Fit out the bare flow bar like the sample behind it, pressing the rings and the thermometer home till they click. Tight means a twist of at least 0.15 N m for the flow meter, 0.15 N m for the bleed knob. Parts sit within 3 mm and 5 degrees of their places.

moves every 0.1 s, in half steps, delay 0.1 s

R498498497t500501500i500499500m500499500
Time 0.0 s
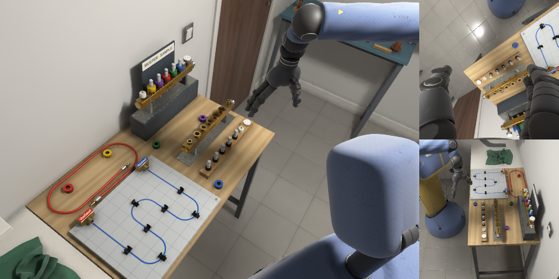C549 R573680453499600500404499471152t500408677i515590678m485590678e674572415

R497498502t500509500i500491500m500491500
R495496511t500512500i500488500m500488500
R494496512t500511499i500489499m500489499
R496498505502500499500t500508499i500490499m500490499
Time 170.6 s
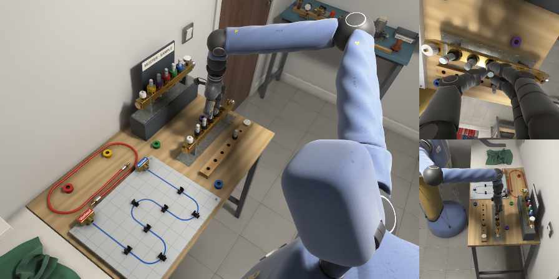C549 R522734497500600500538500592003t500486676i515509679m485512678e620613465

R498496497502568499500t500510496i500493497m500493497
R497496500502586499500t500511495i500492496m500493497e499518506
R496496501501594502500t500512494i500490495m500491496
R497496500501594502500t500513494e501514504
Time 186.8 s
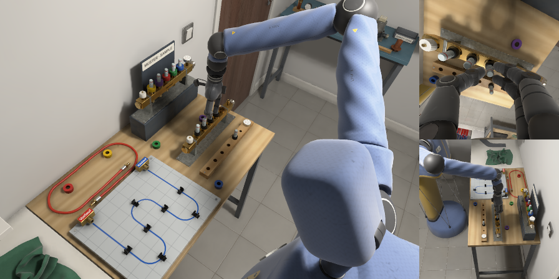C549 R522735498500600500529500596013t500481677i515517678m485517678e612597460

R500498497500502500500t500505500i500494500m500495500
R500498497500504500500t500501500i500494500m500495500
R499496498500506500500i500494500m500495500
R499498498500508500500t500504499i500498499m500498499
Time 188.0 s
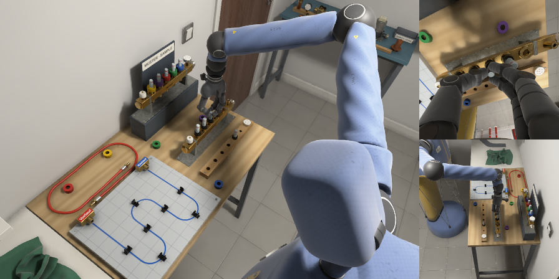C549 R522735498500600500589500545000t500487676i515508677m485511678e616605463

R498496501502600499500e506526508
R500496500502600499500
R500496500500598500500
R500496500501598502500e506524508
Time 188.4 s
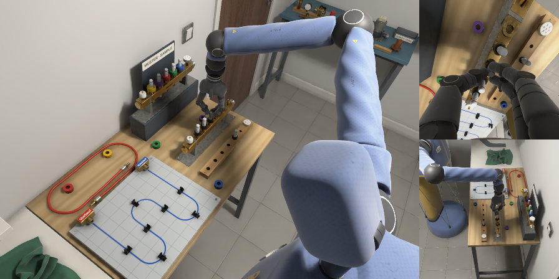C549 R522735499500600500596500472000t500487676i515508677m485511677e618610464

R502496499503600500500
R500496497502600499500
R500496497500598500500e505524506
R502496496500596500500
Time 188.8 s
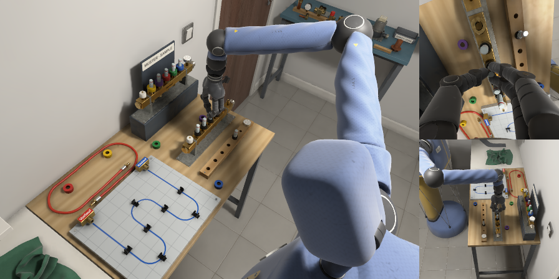C549 R522735499500600500551500414000t500487676i515508677m485511677e620615466

R502496496500594500500e506520505
R502496496502594499500
R501496494502594499500
R501496494501596502500e508520504
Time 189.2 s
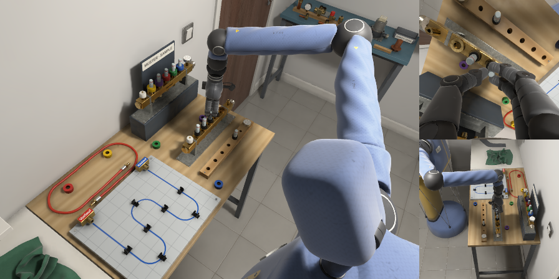C549 R523735499500600500482500402000t500487676i515508677m485510677e621619467

R501496494501596502500
R500496493500594500500
R500496493500594500500e501518504
R500496493500594500500
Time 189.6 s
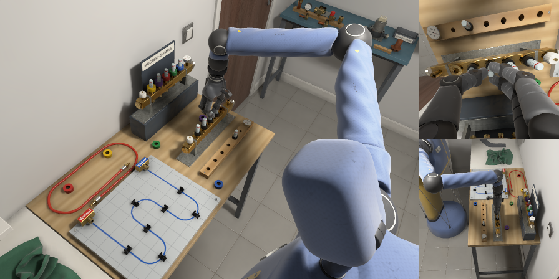C549 R523735499500600500428500431000t500487676i515508677m485510677e624623468

R499496491500596500500
R497496492500596500500e498516504
R497496492500594500500e497510502
R497496492502594499500e500512503
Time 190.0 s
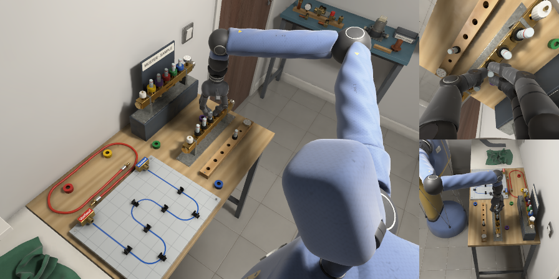C549 R524735498500600500400500505000t500487676i515508677m485510677e624626468

R497496492502594499500e501518504
R497496492500594500500e501520504
R497496492500594500500e500514503
R495496494500594500500e500514503
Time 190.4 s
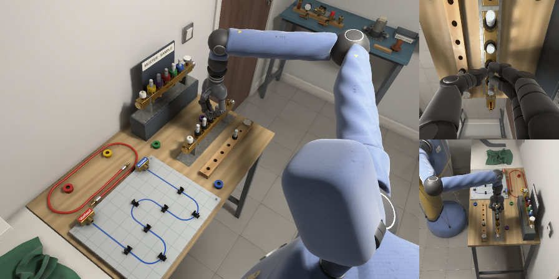C549 R523735497500600500428500569000t500487676i515508677m485510677e625628469

R495496494500594500500e498516504
R495496494500594500500e498516504
R496496495502570499500e497510502
R496496495502532499500
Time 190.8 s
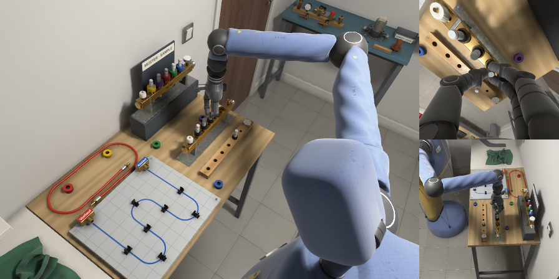C549 R523735497500600500488500599000t500487676i515508677m485510677e625631469

hold
R499496496
hold
Rt500509496i500495497m500494497
R499494498500500500500t500499499i500505500m500503499e497494500
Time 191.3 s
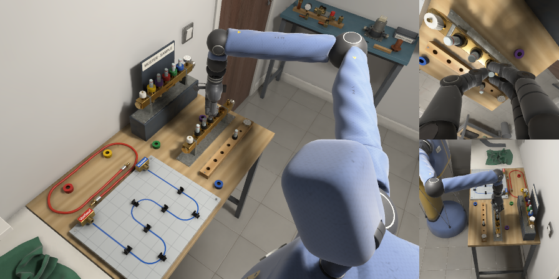C549 R523735497501600500495500600000t500488676i515508677m485511677e624631469

R500492500500480500500t500488501i500515501m500512501e496472495
R500490500500446500500t500485501i500517501m500514501e496472495
R502488499498424501500t500487501i500516501m500515501e498484497
R503494498498414501500t500494500i500507500m500507500e503492498
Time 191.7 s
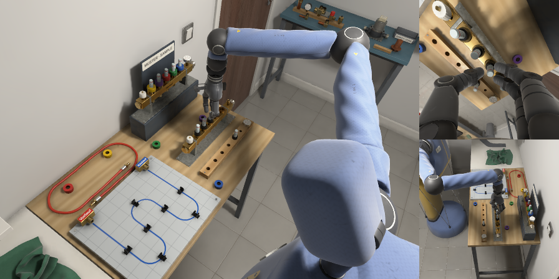C549 R523734497500600500470500595024t500476677i515522678m485522678e624626468

R503496500500406500500i500502500m500502500
R503496500500404500500e494492499
R502496499500404500500
R500496497500404500500e493486497
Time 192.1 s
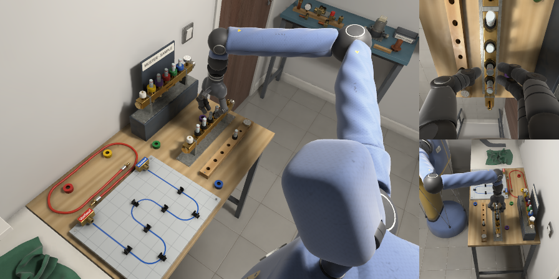C549 R523734498500600500421500561032t500472676i515526678m485527678e624624468

R500496497500404500500
R499502498500422500500
R499518498500462500500
R499528498500490500500
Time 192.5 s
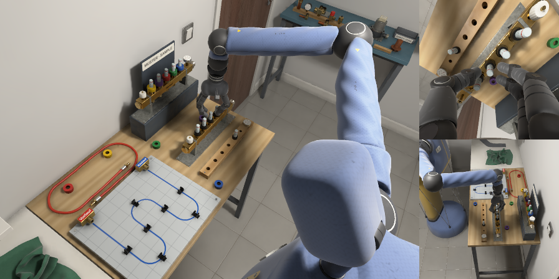C549 R523735498500600500400500494031t500472676i515526678m485526678e623621467

R500532497e494514505
R500528497
R499518496
R499510496
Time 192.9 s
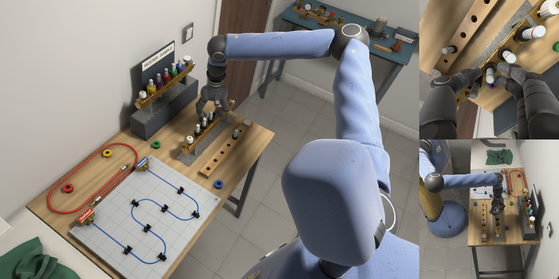C549 R523742498500600500400500493031t500472676i515526678m485526678e622623468

hold
hold
hold
Rt500505500i500496500m500495500
R500498497500502500500
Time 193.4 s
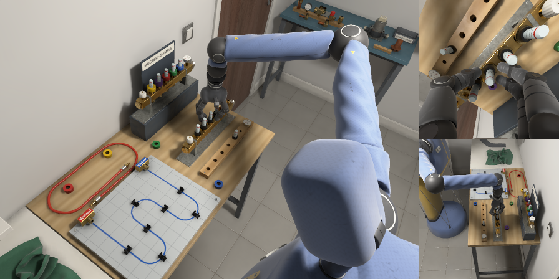C549 R523743498500600500400500493031t500472676i515526678m485526678e622624468

R500498497500504500500t500505500i500496500m500495500
Rt500505500i500496500m500495500
R500496497500504500500t500505500i500496500m500495500
R500496497500506500500t500501500i500496500m500495500
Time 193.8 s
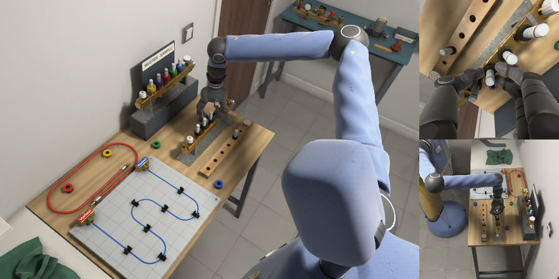C549 R523743498500600500400500495019t500479677i515521678m485520678e622625468

R499496496502508499500t500499500i500496500m500498500
R499496496502512499500t500506498i500496499m500495498
R499496496500532500500t500521492i500487495m500485494
R499496496500552500500t500532484i500478490m500476489e500512503
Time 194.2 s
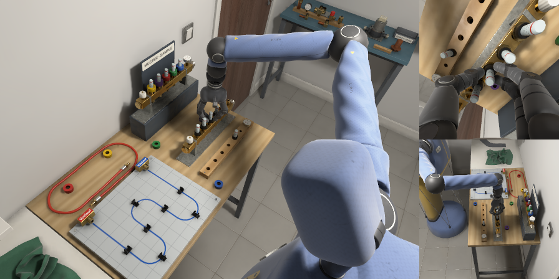C549 R523743498501600500400501504016t500479677i515518678m485518678e622625468

R499496496501550502500t500535481i500475489m500473487
R496496495501538502500i500475488m500472487
R498496497500532500500
R498496497500530500500
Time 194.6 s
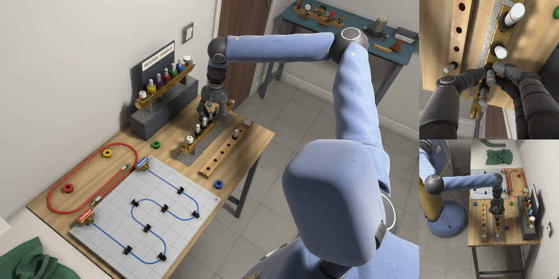C549 R523743498500600500407500537012t500482676i515517677m485517678e623627469

R498496497500522500500i500476489
R498496497500514500500
R498496497500512500500e496500501
R498496497501512502500
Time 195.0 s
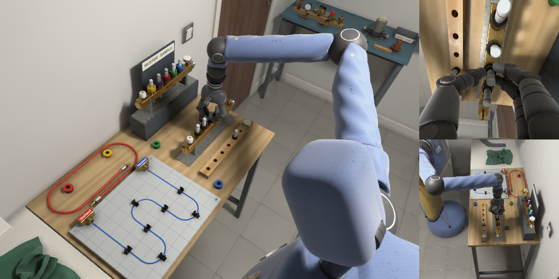C549 R523743498501600500413501550012t500482676i515517677m485516678e623628469

R498496497501512502500
R500496497500498500500
hold
hold
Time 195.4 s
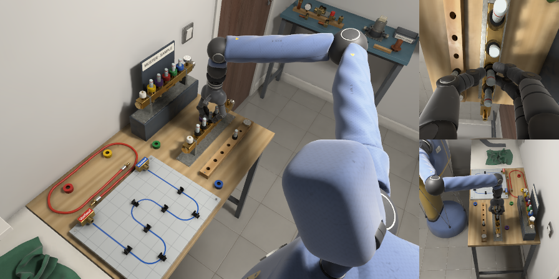C549 R523743498500600500414500552012t500482676i515517677m485516678e623628469

hold
hold
R499496496500506500500
R499496496500510500500
hold
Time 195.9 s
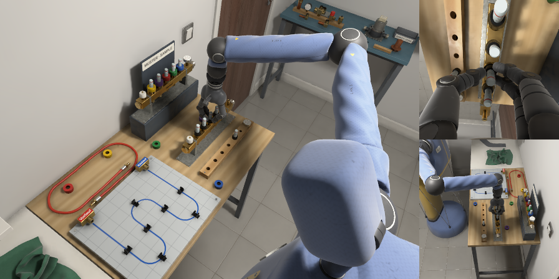C549 R523743498501600500415501553012t500482676i515517677m485516678e623628469

hold
Rt500526487i500481492m500479491
R500494497t500509497i500493498m500493498
R500492497t500499500i500501500m500501500
R500490497t500498500i500502500m500502500
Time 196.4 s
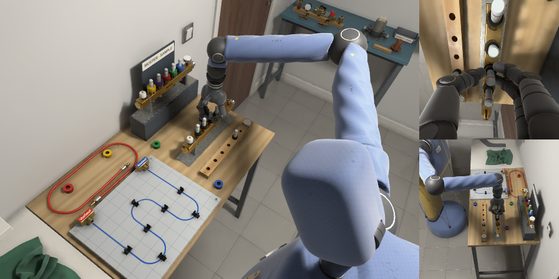C549 R523743498500600500416501555013t500481676i515517678m485517678e623628469

R500480497t500497499i500503499m500502499
R500470497t500496499i500503499m500503499
R499460496t500493500i500507500m500508500e499480496
R502452496500498500500t500494501i500506501e497466492
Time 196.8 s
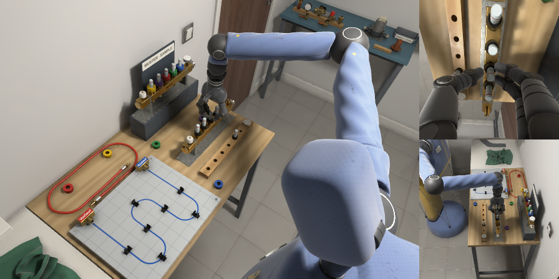C549 R524739498500600500417500555021t500477675i515521677m485521677e623627468

R516450495500486500500t500496501e511458487
R531458492500468500500i500502501e527466486
R540478491500442500500e532486489
R541496492500420500500t500499500i500501500e531498492
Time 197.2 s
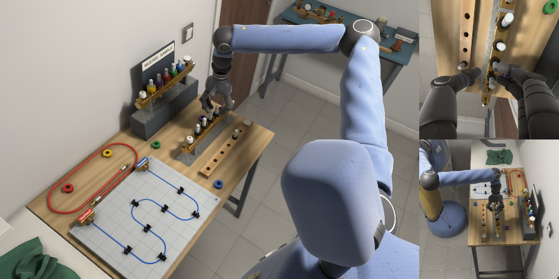C549 R528730497500600500408500540031t500472676i515526678m485527678e627618466

R539504492499408498500e530500493
R536506491499406498500e525500494
R536506491500408500500e530504493
R536504491500412500500e534516495
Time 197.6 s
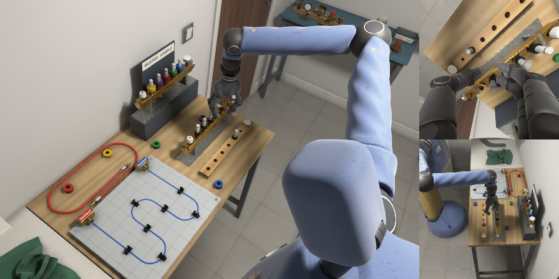C549 R537732496500600500404500473033t500472676i515527678m485527678e634617464

R536506491500414500500e534518495
R536510491500412500500e530510493
R536510491499408498500e527506493
R533512491499406498500e525506494
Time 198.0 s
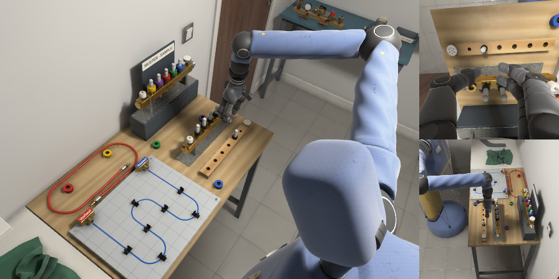C549 R545734495500600500441500419033t500472676i515527678m485527678e642619462

R531518492500406500500e525508494
R527524493500406500500e519510496
R524528495500408500500e513510498
R516532495500428500500e511522502
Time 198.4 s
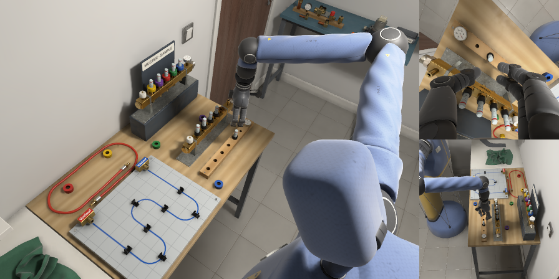C549 R550738494500600500500500400033t500472676i515527678m485527678e648620460

R513538493500458500500e508528504
R506538495500480500500e505532506
R502532496e500530507
R500518497e504524505
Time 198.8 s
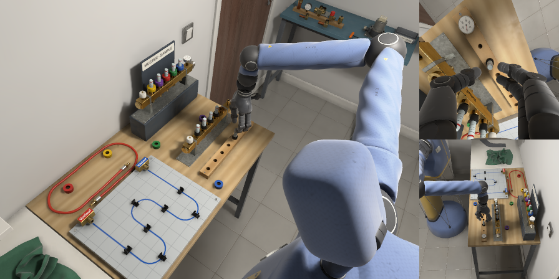C549 R553748494500600500537500407033t500472676i515527678m485527678e649625461

R500504497
hold
hold
R498500497
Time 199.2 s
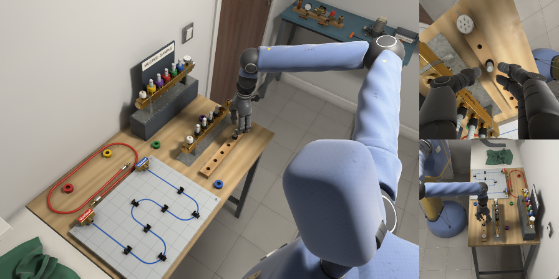C549 R553750493500600500537500407033t500472676i515527678m485527678e650627461

R498512497
R500524497e499526506
R500532497e503542508
R500538497e500536507
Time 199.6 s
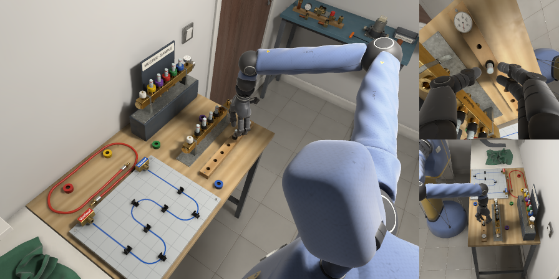C549 R553753493500600500537500407033t500472676i515527678m485527678e649629462

R500536497
R500530497
R499522496
R499516496
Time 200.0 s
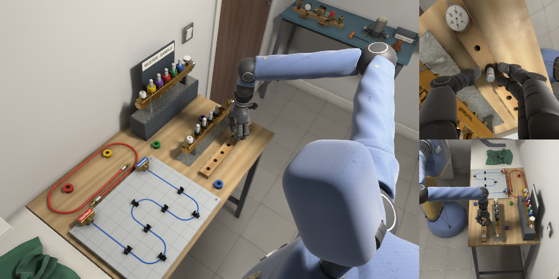C549 R553762494500600500537500407033t500472676i515527678m485527678e648635463

R500508497
hold
hold
hold
Rt500505500i500495500m500495500
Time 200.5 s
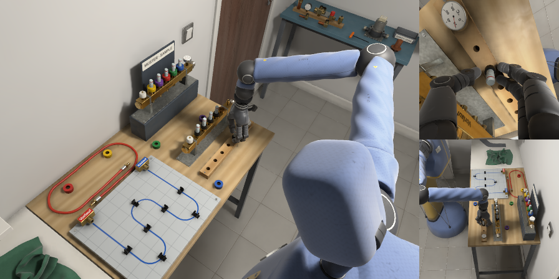C549 R553764494500600500537500407033t500472676i515527678m485527678e648636464

R500496497500502500500
Rt500505500m500495500
R500496497500498500500t500505500i500495500m500495500
Rt500505500i500495500m500495500
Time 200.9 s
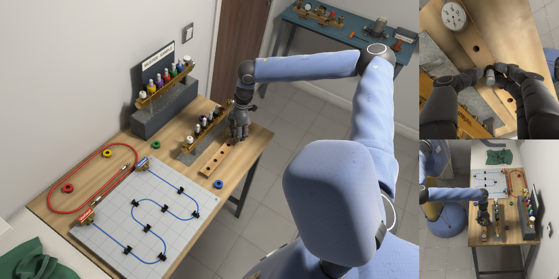C549 R553764494500600500536500407023t500477676i515522678m485522678e648636464

R499496498500498500500t500505500i500495500m500495500e506514501
R499496498500498500500t500499500i500499500m500495500e504522502
R500498497500498500500t500501500i500499500m500499500e506518501
Rt500510496i500492497m500494497
